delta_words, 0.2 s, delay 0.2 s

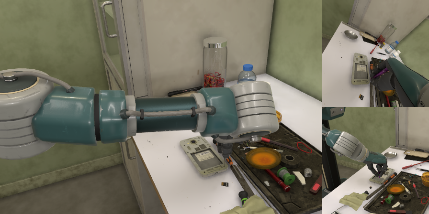R 112 389 476, -2 99 13, 16 -13 98, 0, tips 14 42 124, 25 55 126, 6 53 125, -10 41 62, -21 40 56. Camera 447, -4 49 87, 100 8 0

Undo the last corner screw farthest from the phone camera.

R up 8 tipaway 0 open 1t501503499i498496499m500500500r500500500l500500500
